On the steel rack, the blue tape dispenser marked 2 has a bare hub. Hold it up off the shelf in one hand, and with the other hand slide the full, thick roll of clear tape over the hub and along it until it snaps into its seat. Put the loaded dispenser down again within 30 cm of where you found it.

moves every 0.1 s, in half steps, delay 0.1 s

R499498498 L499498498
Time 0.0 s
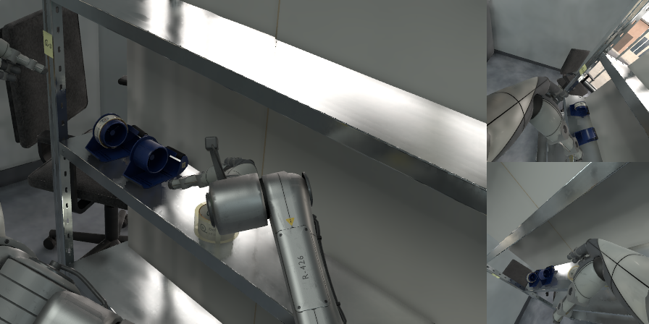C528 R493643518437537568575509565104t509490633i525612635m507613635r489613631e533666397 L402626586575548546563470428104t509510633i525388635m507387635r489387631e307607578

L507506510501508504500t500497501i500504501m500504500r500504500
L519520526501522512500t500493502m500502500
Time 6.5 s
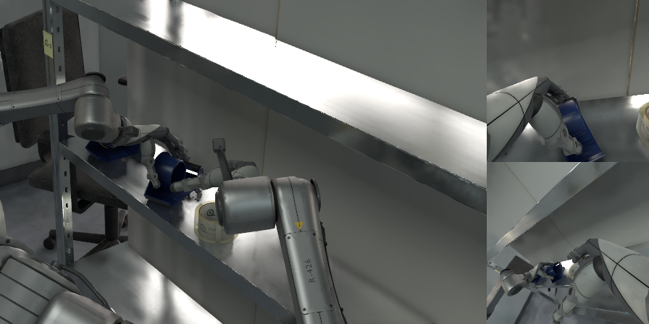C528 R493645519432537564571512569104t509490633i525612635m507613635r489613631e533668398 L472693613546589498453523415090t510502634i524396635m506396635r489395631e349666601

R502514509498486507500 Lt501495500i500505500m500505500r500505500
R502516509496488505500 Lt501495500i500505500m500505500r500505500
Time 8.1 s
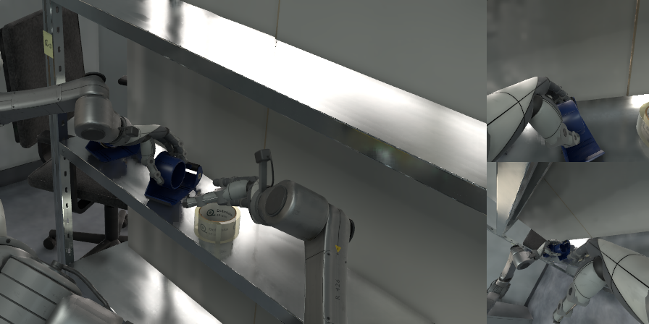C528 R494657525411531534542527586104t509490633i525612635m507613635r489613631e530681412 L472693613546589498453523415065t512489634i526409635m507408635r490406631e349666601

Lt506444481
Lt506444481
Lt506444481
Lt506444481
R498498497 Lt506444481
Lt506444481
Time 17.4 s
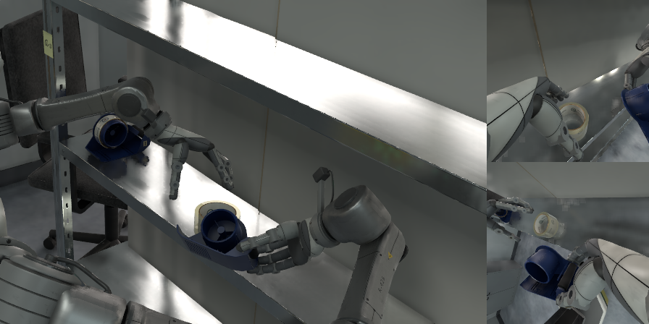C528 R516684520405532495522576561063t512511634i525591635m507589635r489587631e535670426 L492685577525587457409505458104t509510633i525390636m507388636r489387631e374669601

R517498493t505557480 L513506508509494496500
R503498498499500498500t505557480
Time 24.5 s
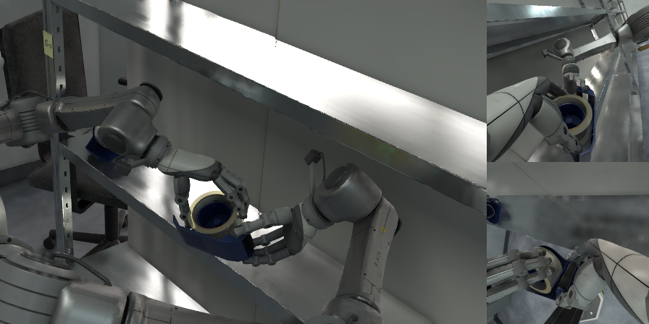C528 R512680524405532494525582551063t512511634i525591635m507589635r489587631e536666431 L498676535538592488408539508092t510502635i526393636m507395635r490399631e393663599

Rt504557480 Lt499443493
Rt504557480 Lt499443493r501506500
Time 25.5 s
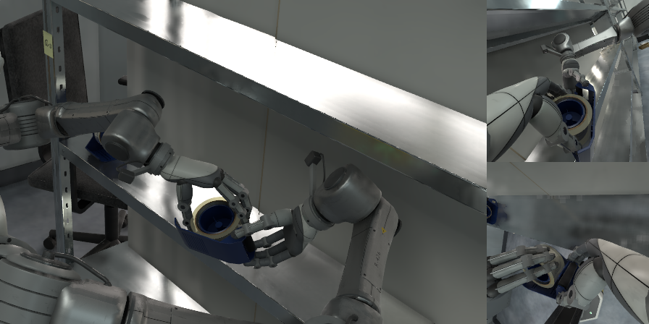C528 R512681524406533495526583550063t513514634i524594635m506591636r489589631e536666431 L500680537538592489408539508092t510502635i527393635m508394635r490399632e393665599

Rt506554480r500492499 L509540516504496505500t503441493i497535501m498518500r499508500
Rt506552480r500492499 L507538517t503441493
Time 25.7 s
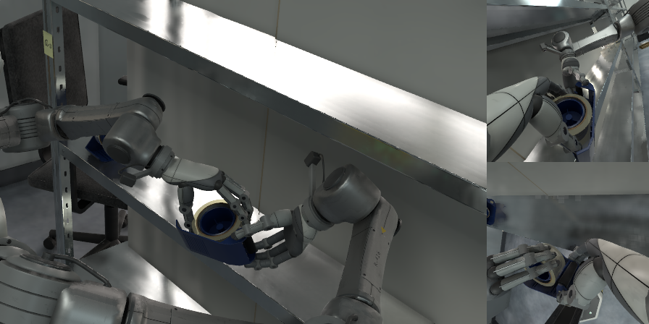C528 R512681524406533495527583549063t513516634i523597635m505594635r488591631e536666431 L500682538538592489408539508092t510502635i527393635m508394635r490399632e392666599

Rt506550480r501492499 L505534514t503441493
Rt505548480r501491500 L504528512t503442493
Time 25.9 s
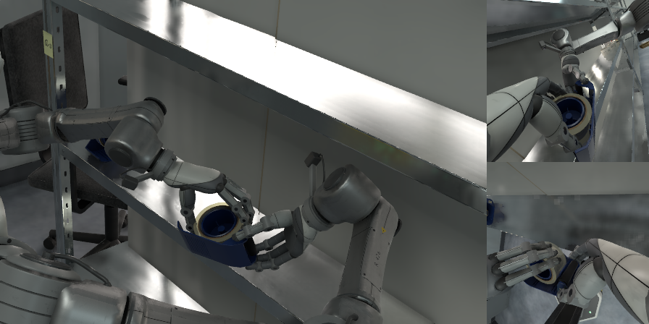C528 R513682524406533495527583548063t514520634i523601634m505598635r488594631e536666431 L501684538539592489409540508092t510501635i527393635m509394635r490399632e392667598

Rt505547481r501491500 Lt503442493m497519499
Rt505546481r501491500 L502516506t503442493
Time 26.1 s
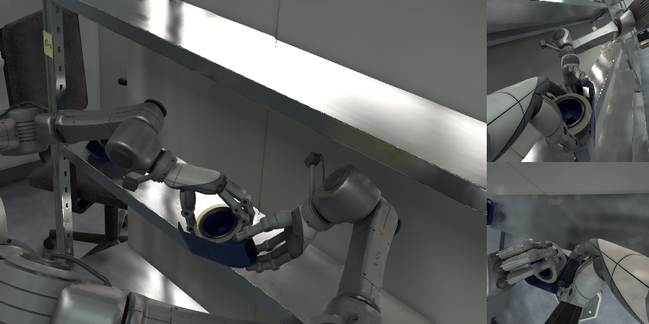C528 R512682524406533495527584548063t514522633i523603634m505600635r487596631e536666431 L501684539539591489409540508092t510501635i528393635m509393635r489399631e391668598

Rt505546481 L497504500t503442493
Rt505546480 L492492493t503442493
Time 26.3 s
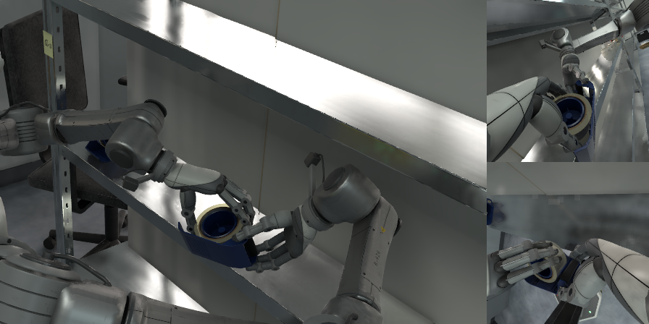C528 R512682524406533495527584548063t514522634i523603634m505600635r487596631e536666431 L501684539539591489409540508092t510501635i528393635m509394635r489399631e391668598

Rt505546481r501491500 L490484490t503442493r500507500
Rt505547480i499455494 L491476487t503441493r500506500
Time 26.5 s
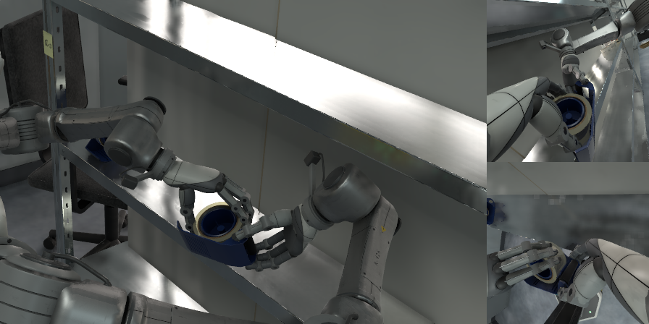C528 R512681524406533495527583549063t514522634i524602634m505599635r488596631e536666431 L501683538538592489408539508092t510501635i527393635m508394635r489399631e392667599

Rt506549480i498458494 L489472485t503441493r500504500
Rt506552479i498461494m500476496r500493500 L491474487t503441493i497535501r500503500
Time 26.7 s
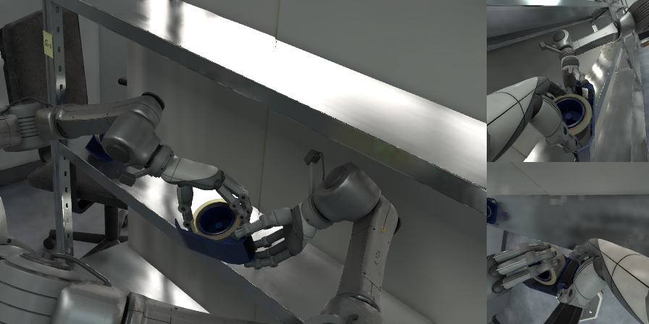C528 R512680524406532494526583550062t513517634i525597635m506595635r489593631e536666431 L499680537537592491408538507092t510501635i526393635m508394635r488399631e394664599

Rt507553480r500493500 L493482490t503441493r501502500
Rt507553480i498465494m499479496r500493500 Lt503441493
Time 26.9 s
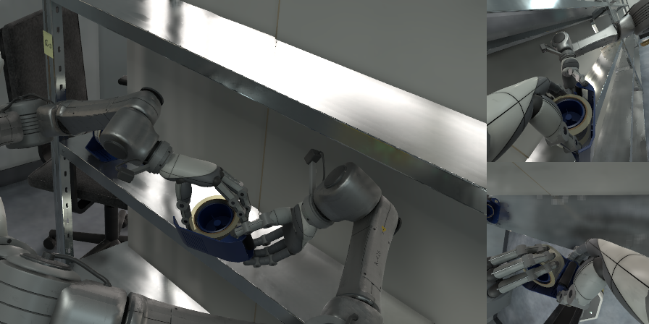C528 R512679524405532494525582551062t513515634i525595635m507593635r489591631e536666431 L499678536537593491408537507092t510502635i526393635m507394635r488399631e394663599

R498500501500502500500t507554480 Lt503441493r501502500
Rt508555479r500493499 Lt503441493
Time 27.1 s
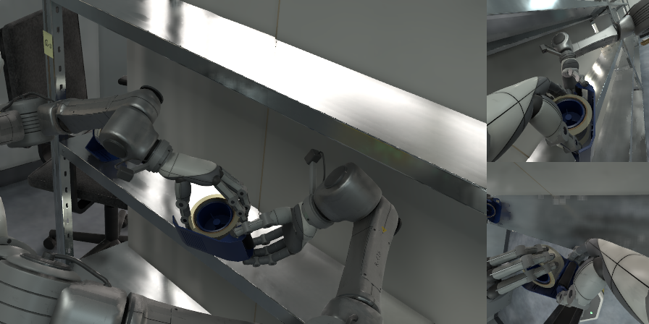C528 R512679524405532494524582551062t513514634i525594635m507592636r489591631e536666431 L499678536536593492407537507092t510502635i526393635m507394635r488399631e395663599

Rt508555479 Lt503441493m500518500
Rt508555479 Lt500467500i499519502m500510500r500501500
Rt509554480 L498492497t500497500i500502500m500501500r500501500
Rt509555479 Lt500501500i500499500m500499500r500499500
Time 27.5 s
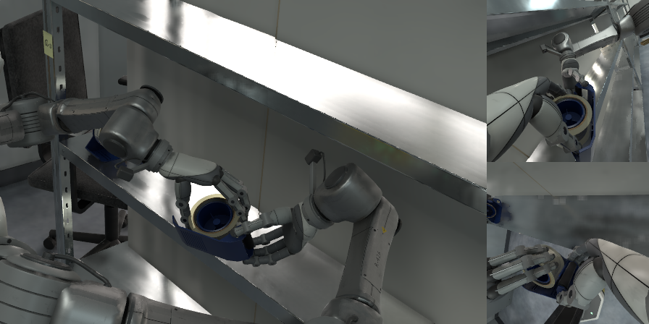C528 R512679524405531494524582552062t513514634i525594635m507592636r489590631e536666431 L499678536536593492407537507092t510502635i526393635m507394635r488399631e395663599

Rt509555479 L496490498
Rt510555479 L496490498t500499501i500499501m500499500r500498500
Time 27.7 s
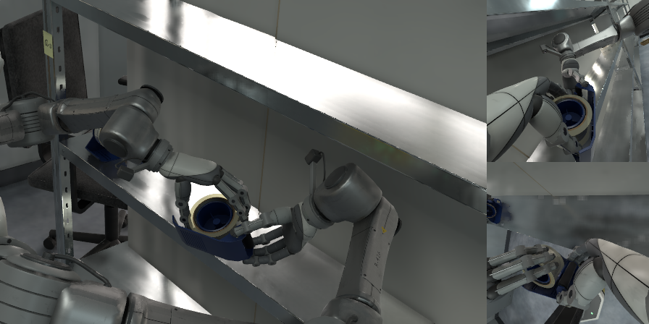C528 R512679524405531494524582552062t513514634i525594635m507592636r489590631e536666431 L499678536536593491407537507097t510505634i526391635m507393635r488398631e395662599

L496492501t500499501m500499500r500498500
L496494501t500501500i500497500m500496500r500495500
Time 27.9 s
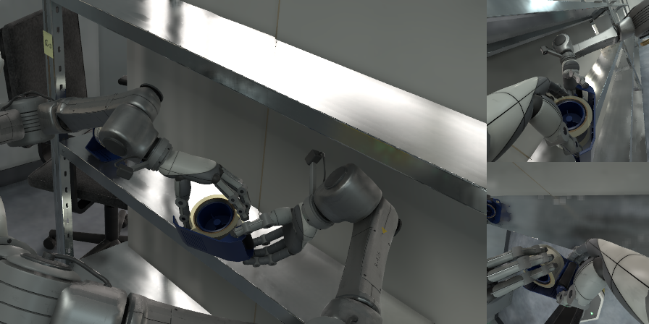C528 R512680524405531495524582551062t513514634i525594635m507592636r489590631e536666431 L499677536536593491407537507098t509505634i526391635m507392635r488398631e395662599

L497494500m500496500r500496500
L497492500i500498499
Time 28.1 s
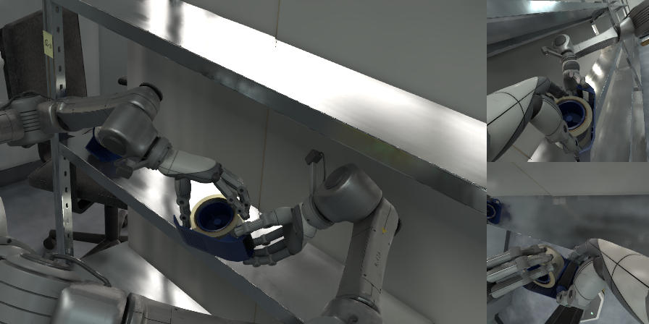C528 R512680524405531495525582551062t513514634i525594635m507592636r489590631e536666431 L498676536537593491407537507101t509507634i526389635m507391635r488396631e394662599

L496492501i499500500m500499500
R498504501 L494486505t500499500
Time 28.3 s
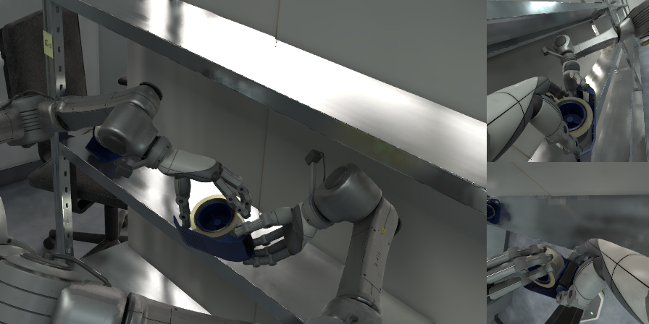C528 R512680524405532495525582551062t513514634i525594635m506592636r489590631e536666431 L498676536537593491408537507103t509507634i526388635m507388635r488393631e395661599

R503516508 L490472510r500499500
R504524519503500498500 L485462516t500502499m499499500r500496500
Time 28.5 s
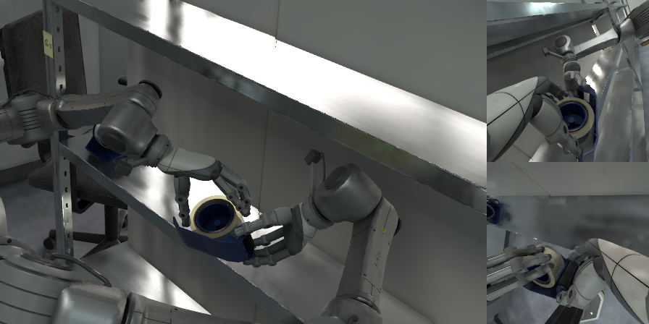C528 R512680524405532495525582551062t513514634i525594635m506592636r489590631e536666431 L498675536537593491407537507103t509506634i525387635m507388635r488393631e394661600

R501522532510502493500t512555478 L478462524500498500500t500503499r501494500
R494516542519502489500 L472470530t499503499e468488511
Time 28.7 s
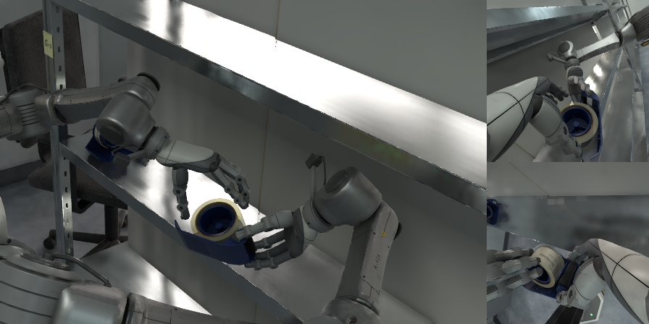C528 R513683526406532495525582551062t513515634i525594635m506592636r489590631e535667433 L497671538537593491407537507102t509506634i525388635m507388635r488392631e393658601

R487510554525504484500 L466482532500496500500t500502500
R483506562530506480500t512555479i497465494 L464492536500494500500t500502500
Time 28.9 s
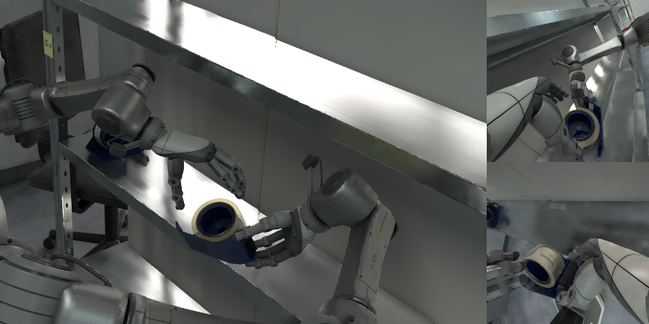C528 R512685530407536498529578556062t513515634i525594635m506592636r489590631e535668434 L494668541537593492407537507104t509508633i525388635m506387635r489388631e390656602

R482504567532506479500t512555479 L463498537500494500500
R484504566533506478500t513555479 L462498536500494500500
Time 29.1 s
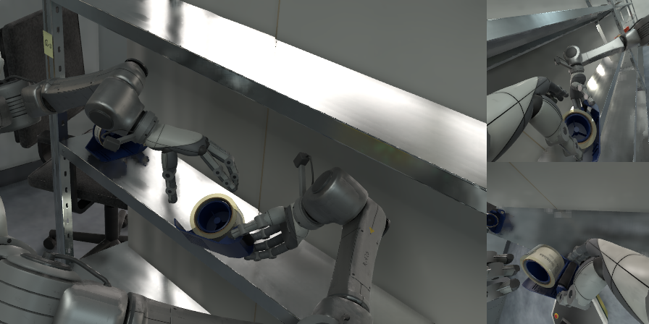C528 R511686537410543503535570563062t513515634i524594635m506592636r489590631e534670436 L491667545537593492407537505104t509510633i525388635m506387635r489387631e385655603

R482504567535506480500t513556478 L462498536500494500500
R481504566535506480500t513556478 L460498534500494500500
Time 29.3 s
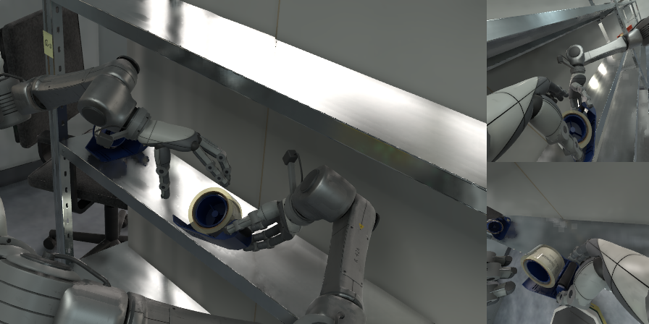C528 R510688544413549509541559569063t513514634i523594635m506592636r488590631e533671438 L487667549537593493407538503104t509510633i525388635m506387635r489387631e379655604

R481504566535506480500t513555478 L462498533
R481504566533506478500t513555479 L463498534501494502500
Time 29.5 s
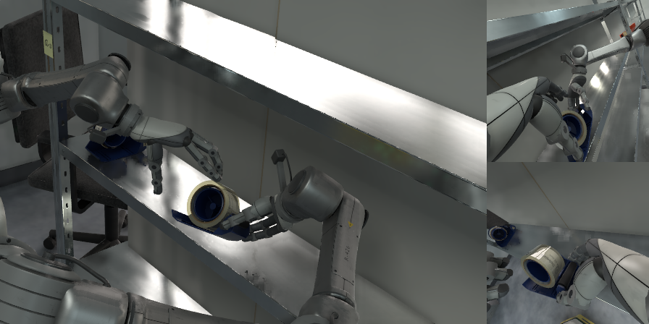C528 R508689552417553517546548575062t513515634i523595635m506592636r488590631e532674440 L483667553538592494407538501104t509510633i525388635m506387635r489387631e373654605

R481506566533506478500t513555479 L462498536501494502500
R481506566535506480500t513556478r500494500 L460498534500494500500
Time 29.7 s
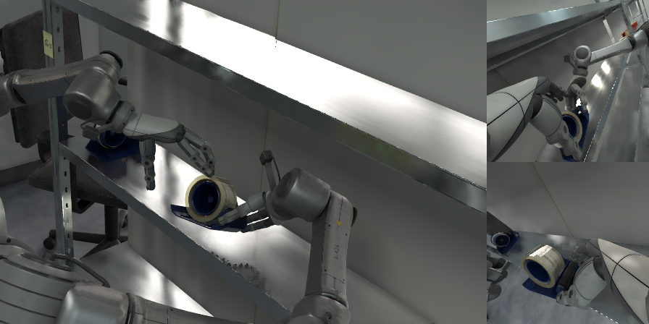C528 R507689559422557524550535579063t513514634i523594635m506592636r488590631e530676442 L479667556537593495407537499104t509510633i525388635m506387635r489387631e367653605

R481506566535506480500t514556478 L459498532500494500500
R482506563535506480500t514555478 L461498531500494500500
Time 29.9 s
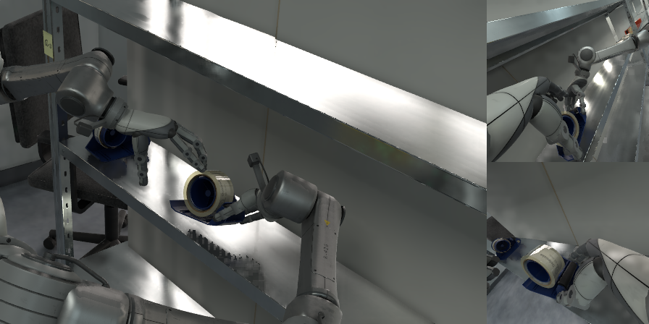C528 R505691567427560532554522581063t513514634i523594635m506592636r488590631e529678445 L475667560538593496407537497104t509510633i525388635m506387635r489387631e361652605

R484508559533506481500t514555478 L462498530500494500500
R488514551527506483500t514555478 L471498524
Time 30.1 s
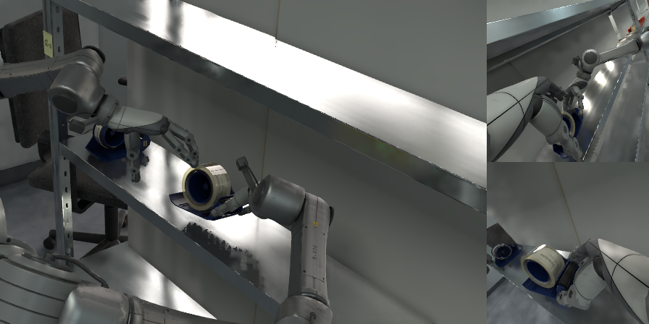C528 R504692574432561541556508582062t513515634i523594635m506592636r488590631e526681448 L471667564538593496407538495104t509510633i525388635m506387635r489387631e355650605

R493522538521504487500t514556478 L479498515
R497530522512502493500t514556478m499480496 L487498509501498502500
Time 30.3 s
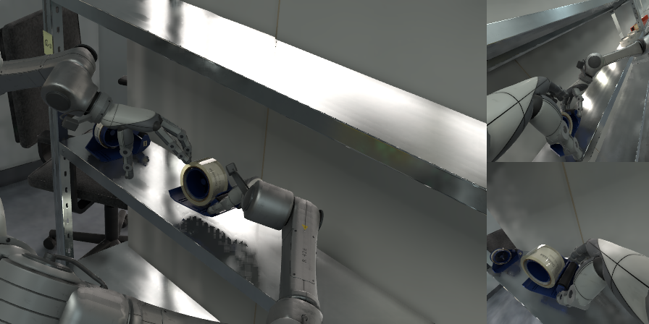C528 R502693580437561548558496582062t513514634i523594635m506592636r488590631e524684450 L468667567538592497408538494104t509510633i525388635m506387635r489387631e350649604

R502536509t514555478
R502530503t514555478
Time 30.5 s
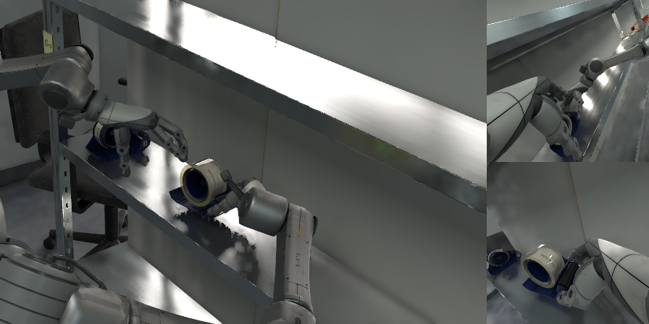C528 R502696583439561551558491581062t513514634i523594635m506592636r488590631e522687452 L466667569538593497408537493104t509510633i525388635m506387635r489387631e347648604

R502520499t515556478
R500506497503502500500t515556478
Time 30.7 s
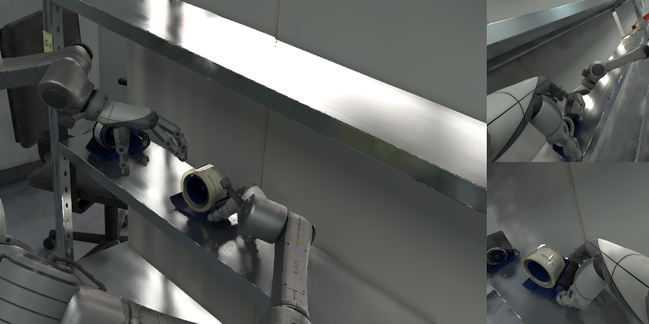C528 R502700584439561551558491581062t513514634i523594635m505592636r488590631e521689452 L466667569537593498407537493104t509510633i525388635m506387635r489387631e347648604

Rt515555478
R500502497t515555478
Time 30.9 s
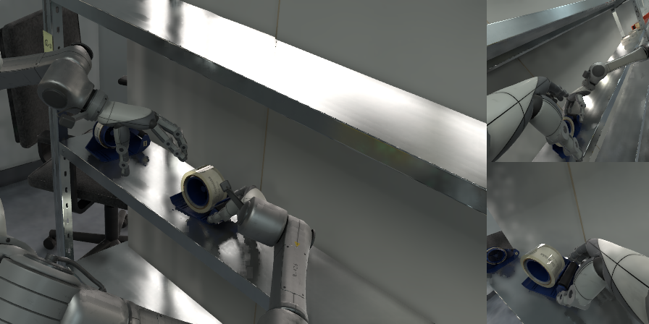C528 R503701584439560552558490581062t513515634i523594635m505592636r488590631e520689452 L466667569537593498407537493104t509510633i525388635m506387635r489387631e347648604

Rt515555478
Rt515555478
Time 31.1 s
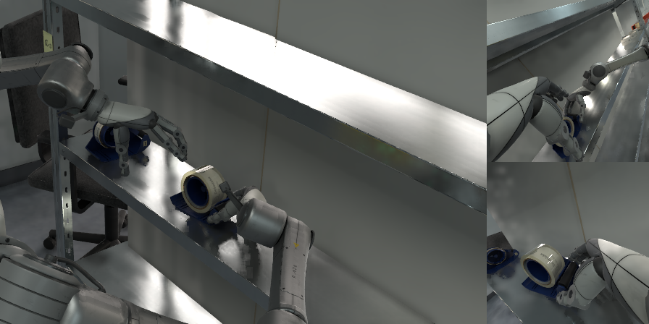C528 R503701584439560552559489580062t513514634i523594635m505592636r488590631e520690452 L466667569537593498407537493104t509510633i525388635m506387635r489387631e347648604

Rt515555478
Rt515555478
Rt515555478 L502498496
Rt515555478r500494500
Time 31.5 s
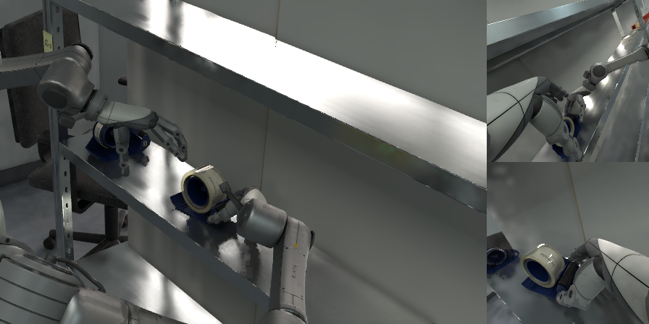C528 R503701584439560552559489580062t513514634i523594635m505592636r488590631e520690452 L466667569537593498407537493104t509510633i525388635m506387635r489387631e347648604

Rt516555478
Rt516555478
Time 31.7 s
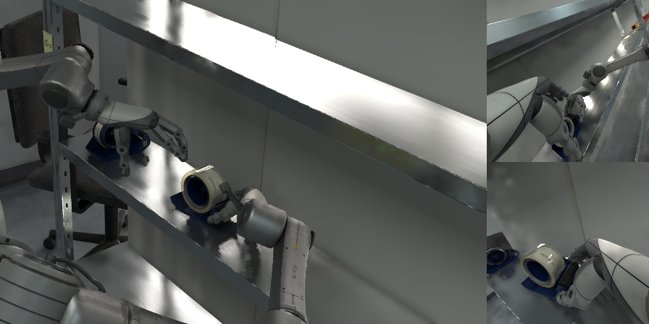C528 R503701584439560552559489580062t513514634i523594635m505592636r488590631e520690452 L466667568537593498407537493104t509510633i525388635m506387635r489387631e348648604

Rt516555478
R499502498t514547485i499472496m500484497r500495500
Rt506519498i500489500m500494500r500498500
Rt500499500i500501500m500500501r500501500
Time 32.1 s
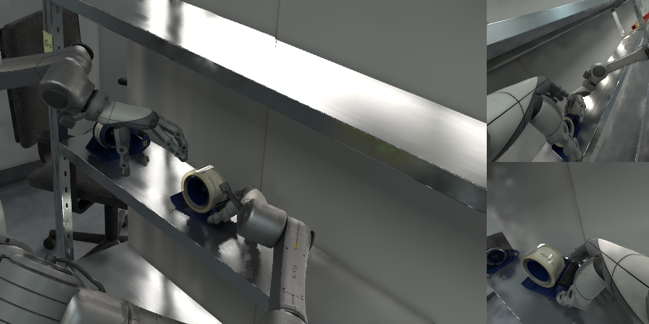C528 R503701584439560552559489580063t513514634i523594635m505592636r487590632e520690452 L466667568537593498407537493104t509510633i525388635m506387635r489387631e348648604

Rm500501500
Ri499501500r500501500
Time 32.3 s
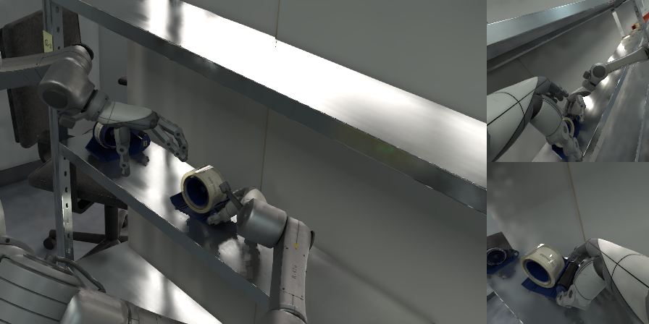C528 R503701584439560552559489580065t512513634i524595635m505593636r487590632e520690452 L466667568537593498407537493104t509510633i525388635m506387635r489387631e348648604

Rt500501500i499501500m500501500r500501500
Rt500499500i500503500m500503500r500503500
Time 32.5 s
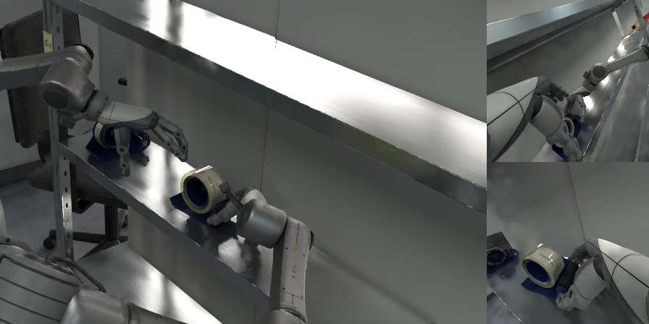C528 R503701584439560552559490580067t512511634i523596635m505594636r487591632e520690452 L466667568537593498407537493104t509510633i525388635m506387635r489387631e348648604

Rt499496499i500506500m500507499r500506500
R500498497t499491499i501509500m500509499r501509500
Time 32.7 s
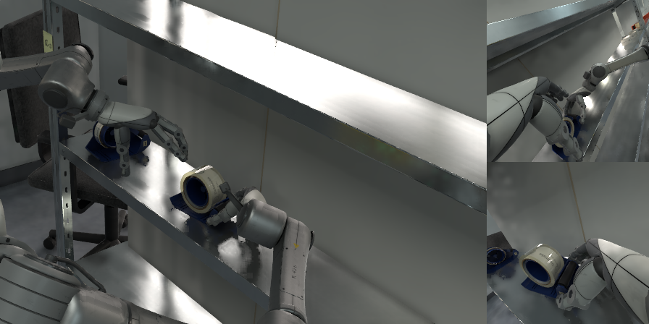C528 R503702584439560552559490580069t512511634i523598635m505595636r487593632e520690452 L466667568537593498407537493104t509510633i525388635m506387635r489387631e348648604

Rt498489499i501510500m501510499r501510500
Rt498490500m501510500r501511500
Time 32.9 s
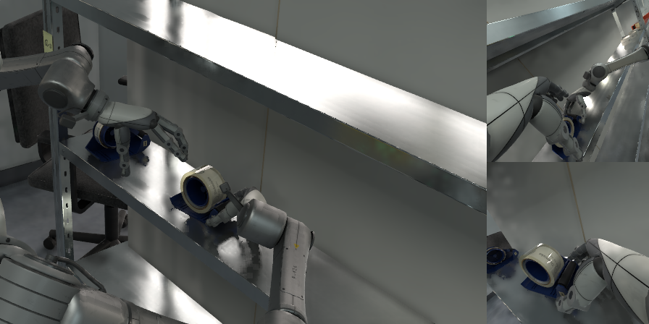C528 R503702584439560552559490580081t511506633i524604635m505602635r488599632e520690452 L466667568537593498407537493104t509510633i525388635m506387635r489387631e348648604

Rt499495501i501505500m501506500r500506500
R501496494i501502500m500502500r500502500
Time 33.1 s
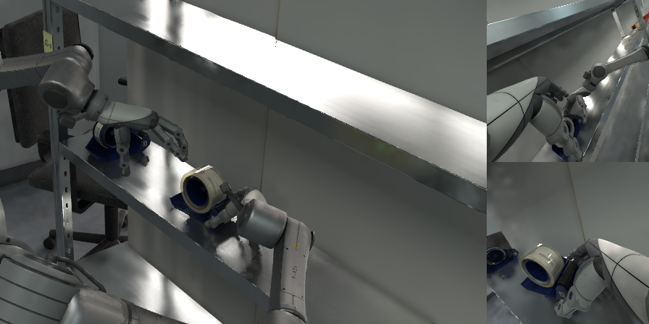C528 R503702584439560552559490580093t510499633i524609635m506608635r488606632e520690452 L466667568537593498407537493104t509510633i525388635m506387635r489387631e348648604

R514482485i501500500m500498500r500498500
R529464472i500498500m500497500
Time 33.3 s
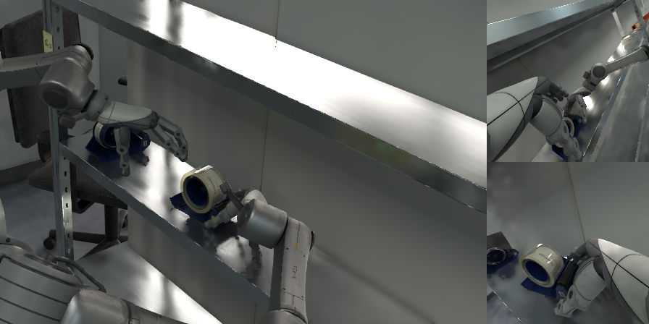C528 R503701584439560552559490580095t510498634i525611635m506609635r488606632e520690452 L466667568537593498407537493104t509510633i525388635m506387635r489387631e348648604

R536452461i500498500m500497500r500498500
R534450455500498500500i500497500m500497500
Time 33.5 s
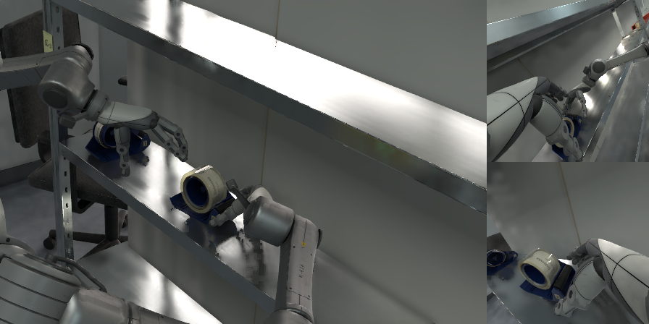C528 R507697580439560552559490580093t510498634i525609635m506607635r488605632e522688449 L466667568537593498407537493104t509510633i525388635m506387635r489387631e348648604

R527450445i500497500m500497500
R521452440i500497500
